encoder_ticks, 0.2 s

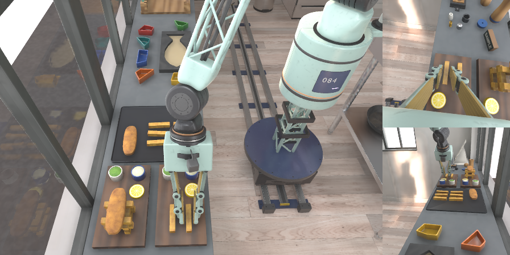R joints 50 53 98 64 22 -108, 704 -625 52, 45 -1 -89, -2 -100 0, 26. Torso joints 222. Camera 1009 -632 793, -64 3 -76, 3 100 1
2618,2651,3168,2778,2303,815,26,222

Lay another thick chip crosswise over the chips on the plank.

2617,2617,3208,2790,2262,875,26,222
